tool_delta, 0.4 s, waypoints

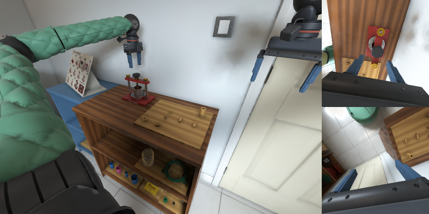R 349 152 375, 0 100 0, -74 0 68, 110. L -157 214 814, 0 100 0, 54 0 84, 65. Camera 1262, 0 54 84, 100 0 0

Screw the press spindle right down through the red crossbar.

R500500500 L472465447500500500500
